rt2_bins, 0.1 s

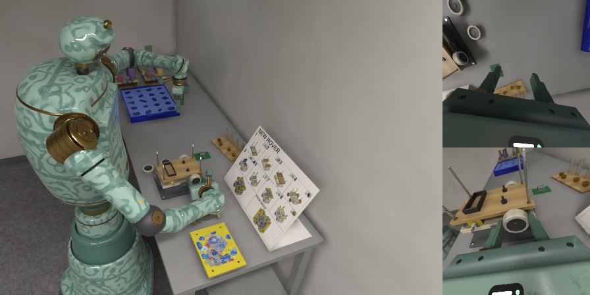R 419 10 70, -24 92 -32, 97 26 1, 50. L 371 372 226, 1 -1 -100, 26 97 -1, 62. Base. Camera 324 -1009 1008, 15 79 -59, 99 -14 6

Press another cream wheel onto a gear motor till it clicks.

0 128 127 128 128 128 128 166 128 128 128 128 128 128 110 128 128 128
